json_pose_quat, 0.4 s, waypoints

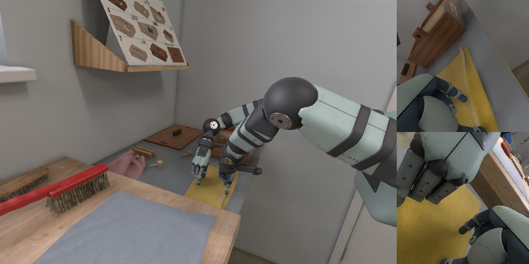R 594 -70 819, 0 0 -100, -2 100 0, 28, tips 12 12 105, 13 67 105, 5 37 63, -8 34 55. L 495 -65 821, 0 -1 -100, -35 94 -1, 27, tips 12 -12 105, 13 -67 105, 6 -36 62, -8 -34 56. Base. Camera 361 642 1259, 33 -89 -32, -92 -38 10
{"right": {"position": [0.594, -0.070, 0.819], "rotation": [0.002, -0.011, 1.000, -0.001], "gripper": 0.028, "thumb": [0.012, 0.012, 0.105], "index": [0.013, 0.067, 0.105], "middle": [0.005, 0.037, 0.063], "ring": [-0.008, 0.034, 0.055]}, "left": {"position": [0.495, -0.065, 0.821], "rotation": [0.000, 0.176, -0.984, 0.004], "gripper": 0.027, "thumb": [0.012, -0.012, 0.105], "index": [0.013, -0.067, 0.105], "middle": [0.006, -0.036, 0.062], "ring": [-0.008, -0.034, 0.056]}, "base": [0.000, 0.000, 0.000]}

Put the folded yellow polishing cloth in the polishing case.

{"right": {"position": [0.593, -0.070, 0.808], "rotation": [0.002, -0.011, 1.000, -0.002], "thumb": [0.013, 0.012, 0.105], "index": [0.013, 0.068, 0.105]}, "left": {"position": [0.494, -0.065, 0.809], "gripper": 0.028, "thumb": [0.012, -0.011, 0.105], "ring": [-0.008, -0.034, 0.055]}}
